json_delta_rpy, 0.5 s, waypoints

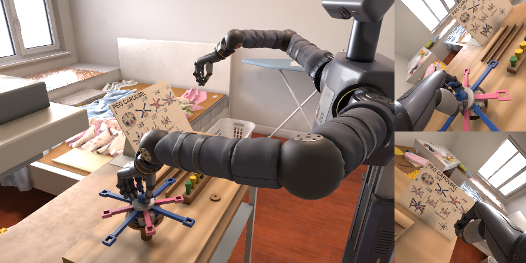R 546 -306 1147, 14 -2 -99, 98 -16 14, 0, tips 14 39 123, 21 48 125, 4 50 125, -12 51 122, -28 53 109. L 591 293 1004, 1 -3 -100, -79 61 -2, 22, tips 15 -28 124, 21 -65 126, 4 -65 125, -12 -59 122, -27 -61 109. Base. Camera 328 915 1486, 17 -89 -41, -98 -19 0

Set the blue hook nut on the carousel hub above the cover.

{"right": {"position": {"x": 0.8, "y": -0.4, "z": 0.0}, "thumb": {"thumb_x": 1.1, "thumb_y": 3.7, "thumb_z": -0.9}, "index": {"index_x": 0.5, "index_y": 2.0, "index_z": 0.0}, "middle": {"middle_x": 0.0, "middle_y": 0.3, "middle_z": 0.4}, "ring": {"ring_x": 0.0, "ring_y": 0.8, "ring_z": 0.0}, "little": {"little_x": 0.1, "little_y": -0.1, "little_z": 0.0}}, "left": {"position": {"x": 0.8, "y": 1.9, "z": -2.2}, "rotation": {"roll": 0.0, "pitch": 0.2, "yaw": -49.7}, "grip": 0.08, "thumb": {"thumb_x": -0.1, "thumb_y": -11.6, "thumb_z": -3.0}, "index": {"index_x": -0.5, "index_y": 8.2, "index_z": -2.1}, "middle": {"middle_x": -0.4, "middle_y": 3.9, "middle_z": -1.4}, "ring": {"ring_x": 0.0, "ring_y": 0.1, "ring_z": 0.0}, "little": {"little_x": 0.1, "little_y": 0.0, "little_z": 0.0}}, "base": {"forward": -0.1, "left": 0.0, "turn_left": 0.0}}
